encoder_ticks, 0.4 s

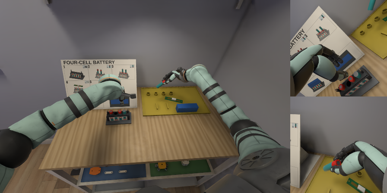R joints 22 52 4 90 82 -67 65, 567 -401 180, 30 64 -71, 88 -47 -5, 12, tips 11 27 105, 18 52 105, 3 51 105. L joints 79 10 -64 71 64 -80 81, 540 -138 158, 1 -6 -100, -93 36 -3, 23, tips 12 -21 105, 18 -57 106, 3 -57 105. Torso joints 296. Base. Head -26 40. Camera 108 -40 608, 64 -33 -70, -44 -90 3
2293,2635,2092,3071,2977,1281,2791,12,11,27,105,18,52,105,3,51,105,2948,2157,1315,2850,2774,1132,2968,23,12,-21,105,18,-57,106,3,-57,105,296,0,0,2048,1753,2504

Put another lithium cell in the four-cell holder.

2204,2532,2133,3187,3006,1395,2781,0,13,37,102,17,45,103,3,46,104,2948,2157,1315,2850,2774,1133,2967,23,13,-21,105,18,-57,106,3,-56,105,296,0,0,2048,1754,2505
